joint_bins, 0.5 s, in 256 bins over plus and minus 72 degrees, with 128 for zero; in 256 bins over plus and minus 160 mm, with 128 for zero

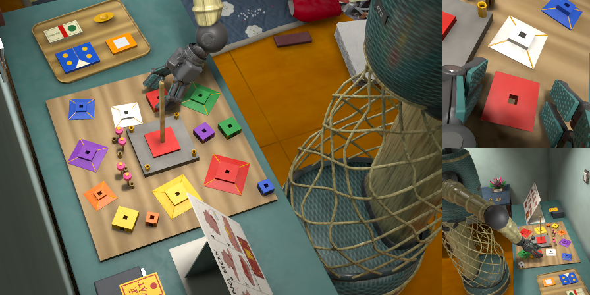R joints 91 39 29 115 -8 49 127, 652 -221 48, 66 16 -73, 24 -97 0, 76. Torso joints 826. Camera 821 884 1478, -18 -52 -83, -97 22 7

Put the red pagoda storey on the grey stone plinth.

128 128 128 128 128 128 128 123 126
